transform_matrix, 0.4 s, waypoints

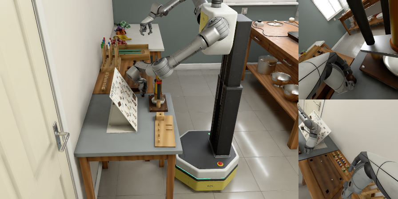R 496 -421 372, 0 0 -100, 91 42 0, 20, tips 16 26 122, 17 76 123, 7 47 80, -11 43 71. L 530 -41 37, 0 0 -100, 49 87 0, 20, tips 15 -32 134, 26 -68 136, 6 -68 135, -11 -44 68. Base. Camera 521 1701 1007, -2 -86 -51, -100 3 0
right matrix: -0.416 0.909 -0.001 0.496 0.909 0.416 -0.001 -0.421 0.000 -0.001 -1.000 0.372; gripper: 0.020; thumb: 0.016 0.026 0.122; index: 0.017 0.076 0.123; middle: 0.007 0.047 0.080; ring: -0.011 0.043 0.071
left matrix: -0.871 0.491 0.000 0.530 0.491 0.871 -0.001 -0.041 -0.001 -0.001 -1.000 0.037; gripper: 0.020; thumb: 0.015 -0.032 0.134; index: 0.026 -0.068 0.136; middle: 0.006 -0.068 0.135; ring: -0.011 -0.044 0.068
base: 0.000 0.000 0.000

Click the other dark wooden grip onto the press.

right matrix: -0.416 0.909 -0.002 0.496 0.909 0.416 0.000 -0.421 0.000 -0.002 -1.000 0.372; thumb: 0.015 0.025 0.122
left matrix: -0.871 0.491 0.000 0.528 0.491 0.871 -0.001 -0.037 -0.001 -0.001 -1.000 0.075; gripper: 0.005; thumb: 0.016 -0.043 0.132; index: 0.025 -0.061 0.133; middle: 0.006 -0.064 0.133; ring: -0.011 -0.045 0.063
